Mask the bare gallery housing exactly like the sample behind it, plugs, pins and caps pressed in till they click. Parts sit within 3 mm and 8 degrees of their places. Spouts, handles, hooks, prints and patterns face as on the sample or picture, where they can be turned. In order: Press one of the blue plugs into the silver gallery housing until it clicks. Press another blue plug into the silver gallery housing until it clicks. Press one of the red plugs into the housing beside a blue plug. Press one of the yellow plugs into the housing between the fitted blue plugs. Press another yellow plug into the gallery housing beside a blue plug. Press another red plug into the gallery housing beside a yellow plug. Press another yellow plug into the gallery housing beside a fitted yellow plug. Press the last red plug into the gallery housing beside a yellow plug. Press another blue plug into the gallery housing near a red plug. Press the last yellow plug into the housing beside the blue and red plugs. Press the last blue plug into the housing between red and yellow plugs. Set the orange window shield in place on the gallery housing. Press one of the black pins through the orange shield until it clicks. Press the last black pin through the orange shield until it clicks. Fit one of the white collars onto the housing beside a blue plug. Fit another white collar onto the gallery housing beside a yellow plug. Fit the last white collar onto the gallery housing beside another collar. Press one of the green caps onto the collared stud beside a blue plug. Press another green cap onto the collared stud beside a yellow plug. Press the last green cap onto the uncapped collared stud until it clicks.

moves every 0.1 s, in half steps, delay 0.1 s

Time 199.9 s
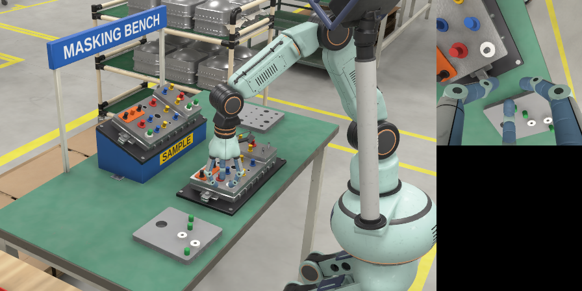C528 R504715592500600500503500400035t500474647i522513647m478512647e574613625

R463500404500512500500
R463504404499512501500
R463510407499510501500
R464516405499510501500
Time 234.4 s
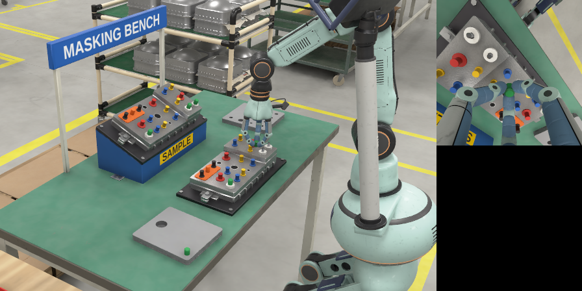C528 R535708648499600499480499402009t500487646i512506647m489505647e610601639

R530520549
R516520527
R506512511500500500500
hold
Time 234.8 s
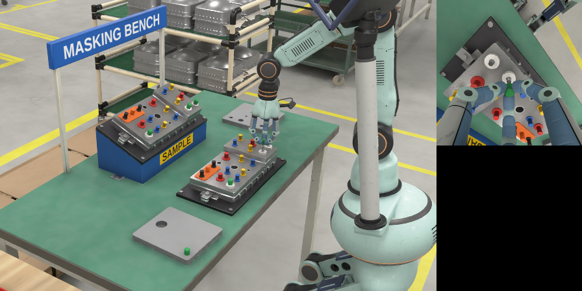C528 R540712655499600500479500402009t500487646i512506647m489505647e611601638

R500500500
Ri488495493m511496494
R497500500501500499500t500509495i486494492m513495493
R496504499503500494500t500511494i484493491m515494492
R496508499504500490500i484492491
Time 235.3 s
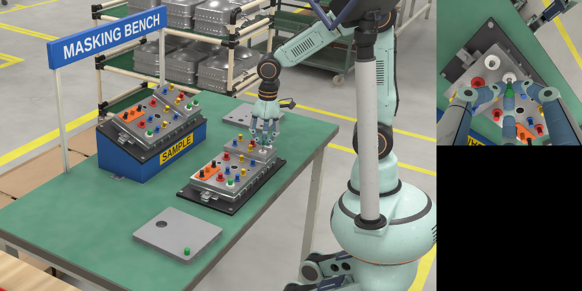C528 R540712655499600500479500402009t500488646i511506646m489506647e610601638

R496510499503500492500
R497510500m515493491
R500512500
R500512500
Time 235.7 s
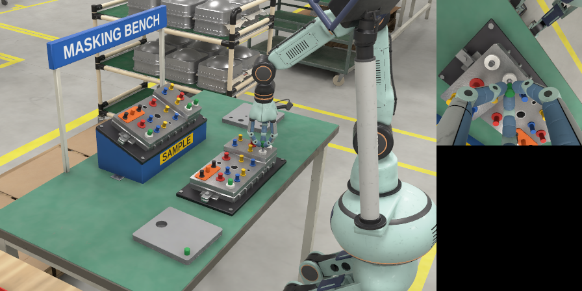C528 R539714655505600502479503402009t500488645i511507646m489506647e606602639

R500512500
R500510500
R500512500
R500512500
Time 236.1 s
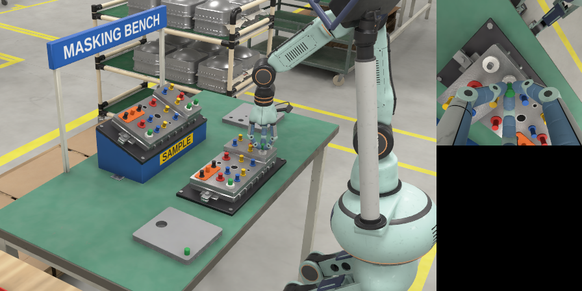C528 R539716655505600502479503402009t500488645i511507646m490506646e605602640

R499510501t500506497i488494494m511496495
Ri488494493m511496494
R499502499t500508496i486493492m513495493
Rt500509495i484492490m514494492
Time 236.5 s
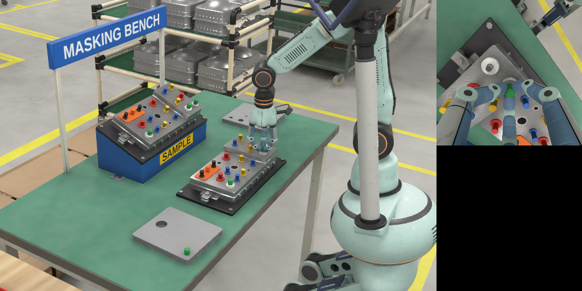C528 R539718655505600502479503402009t500488645i512506647m490506646e604602640

Rt500510495i483492490
R500500500i483493491
hold
hold
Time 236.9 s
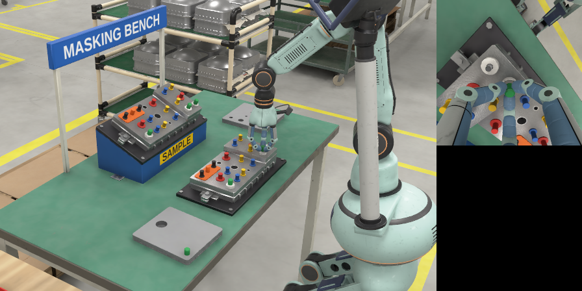C528 R539718655504600502479503402009t500488645i512506646m490506646e604602640

hold
Rt500507497i488495494m510496495
Rt500502499i496498499m503499499
R497502500t500499500i501501500m499501500
Rt500497500i503502500m497502500
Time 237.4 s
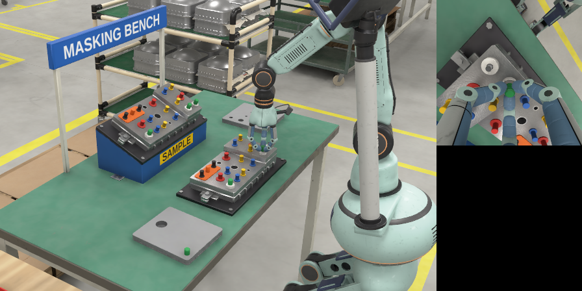C528 R539718655504600502479503402010t500487646i512506647m490506646e604602640

Rt500496500i503502500m496502500
R500502500
Rt500499500i501501500
Rt500499500m498501500
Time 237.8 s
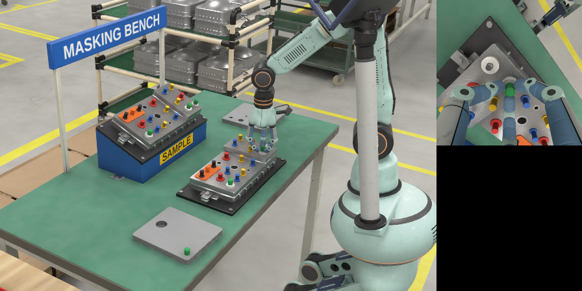C528 R539718655504600502479503402018t500483646i516508647m486508646e603602640

Rm498501500
Rt500498501i500501500
R500496500
R500486500
R500476500t500505500i495497499m504498500
R503470500497500506500i495497500
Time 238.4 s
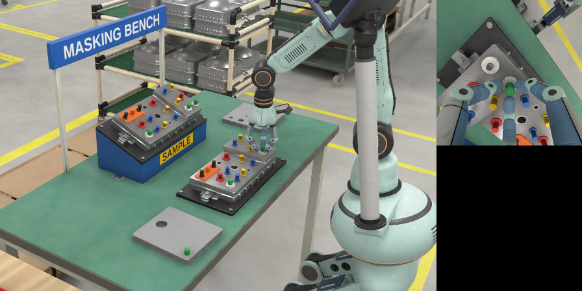C528 R539717655505600502479503402021t500481647i516509647m484509646e604602640

R504472501496500510500t500505500i495497500m504497500
R504484501497502508500t500505500i495497500m504497500
R501498501t500505500i495497500m504497500
R500506500t500505500i495497500m504498500
